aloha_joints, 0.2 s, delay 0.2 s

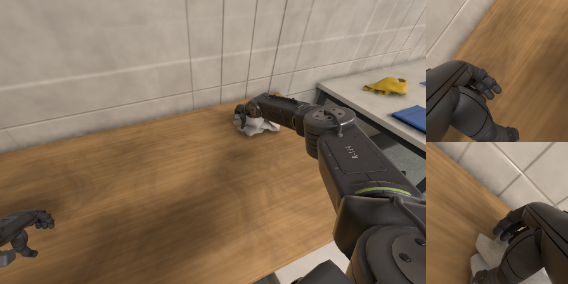R joints 76 48 -100 42 84 -23 20, 687 -501 855, 17 -4 -98, 95 -25 18, 52, tips 13 7 105, 18 71 105, 3 72 105, -11 72 103, -23 74 92. L joints 82 64 -97 118 56 -48 40, 497 199 903, 0 0 -100, -90 44 0, 49, tips 12 -8 105, 18 -70 105, 3 -70 105, -10 -70 102, -23 -73 92. Torso joints 707. Base. Head -30 42. Camera 127 -42 1384, 64 -37 -67, -50 -87 0
[1.431, 1.115, -1.697, 2.067, 0.986, -0.838, 0.704, 0.61, 0.012, -0.008, 0.105, 0.018, -0.070, 0.105, 0.003, -0.070, 0.105, -0.010, -0.070, 0.102, -0.023, -0.073, 0.092, 1.332, 0.842, -1.740, 0.738, 1.462, -0.409, 0.341, 0.64, 0.013, 0.007, 0.105, 0.018, 0.071, 0.105, 0.003, 0.072, 0.105, -0.011, 0.072, 0.103, -0.023, 0.074, 0.092, 0.707, 0.000, 0.000, 0.000, -0.525, 0.735]

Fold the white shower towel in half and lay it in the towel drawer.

[1.450, 1.120, -1.701, 2.075, 1.001, -0.847, 0.701, 0.61, 0.012, -0.009, 0.105, 0.018, -0.070, 0.105, 0.003, -0.070, 0.105, -0.010, -0.071, 0.102, -0.023, -0.073, 0.092, 1.353, 0.851, -1.760, 0.755, 1.460, -0.415, 0.355, 0.63, 0.012, 0.008, 0.105, 0.018, 0.070, 0.105, 0.003, 0.070, 0.105, -0.011, 0.071, 0.103, -0.023, 0.073, 0.092, 0.694, 0.000, 0.000, 0.000, -0.524, 0.734]
